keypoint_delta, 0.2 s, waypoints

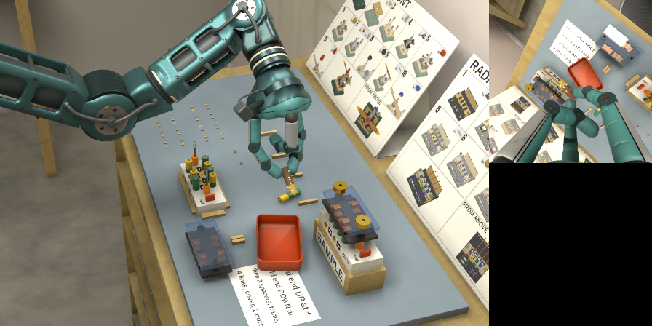R 80 708 919, 14 94 -31, -40 34 85, 22, tips 0 29 105, 12 7 153, -12 7 153. Base. Camera 1737, 1 61 80, 100 -2 0

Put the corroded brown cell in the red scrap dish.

R499520500494505514506495488t500500500i488492493m512493494 B500500500
